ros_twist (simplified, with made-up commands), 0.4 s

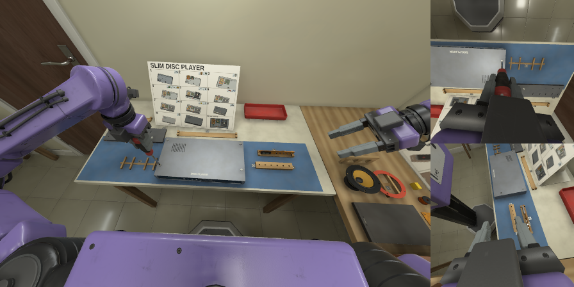R 361 -333 258, 2 71 -71, 100 -3 0, 55. L 373 245 203, 1 0 -100, 17 99 0, 30. Base. Head 2 55. Camera 121 2 588, 57 2 -82, 4 -100 0

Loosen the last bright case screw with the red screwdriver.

right_twist: {linear: {x: 0.000, y: 0.000, z: 0.000}, angular: {x: 0.00, y: 0.00, z: 0.00}}
right_gripper: {position: 0.055}
left_twist: {linear: {x: 0.001, y: -0.010, z: 0.000}, angular: {x: -0.01, y: 0.00, z: 2.25}}
left_gripper: {position: 0.000}
cmd_vel: {linear: {x: 0.000, y: 0.000}, angular: {z: 0.000}}
head: {pan: 0.00, tilt: 0.00}
